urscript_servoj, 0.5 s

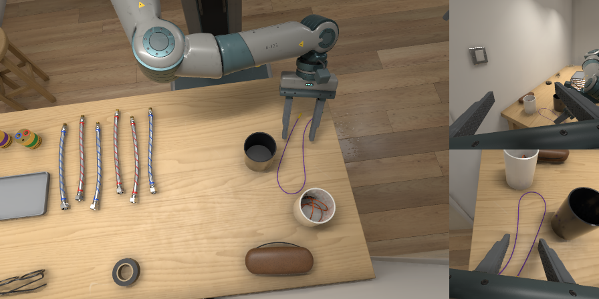R joints 71 -12 -100 86 39 -98 -66, 573 187 28, 57 -13 -81, -22 -98 0, 60. L joints 5 45 38 102 -64 79 -47, 536 481 316, 63 -77 -7, -77 -64 2, 128. Torso joints 711. Camera 853 -1 751, -34 -2 -94, 11 99 -6
servoj([1.2420, -0.2149, -1.7397, 1.5073, 0.6851, -1.7113, -1.1601]) # right
rq_move(135) # right
servoj([0.0901, 0.7873, 0.6651, 1.7792, -1.1215, 1.3773, -0.8208]) # left
rq_move(0) # left
set_torso([0.711])

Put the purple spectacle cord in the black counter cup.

servoj([1.2295, -0.2173, -1.7500, 1.4906, 0.6760, -1.6962, -1.1614]) # right
